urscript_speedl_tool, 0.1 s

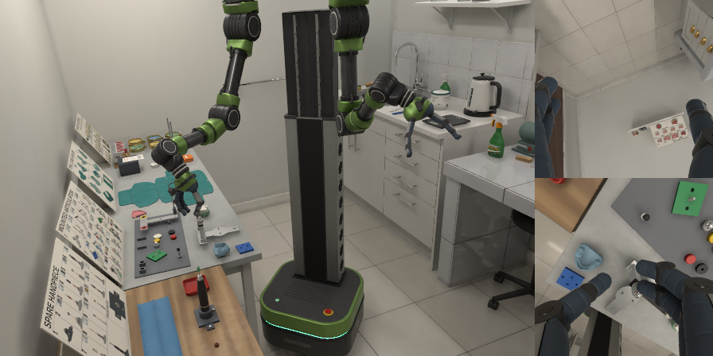R -336 719 1398, 0 100 0, -90 0 44, 25, tips 0 -22 145, 12 21 146, -12 20 146. L 469 474 1260, 24 79 -56, 95 -31 -2, 126, tips 0 75 145, 12 -74 147, -12 -74 147. Base. Camera 1705, -3 40 92, 100 8 0

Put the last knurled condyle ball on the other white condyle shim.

speedl(in_tool([0.006, -0.003, 0.003, 0.00, 0.00, 0.00]), a=5) # right
rq_move(204) # right
set_thumb([0.000, 0.000, 0.000]) # right
set_index([0.000, 0.000, 0.000]) # right
set_middle([0.000, 0.000, 0.000]) # right
speedl(in_tool([-0.004, 0.000, 0.008, 0.00, 0.00, 0.00]), a=5) # left
rq_move(0) # left
set_thumb([0.000, 0.000, 0.000]) # left
set_index([0.000, 0.000, 0.000]) # left
set_middle([0.000, 0.000, 0.000]) # left
set_base([0.172, 0.049, 0.01])
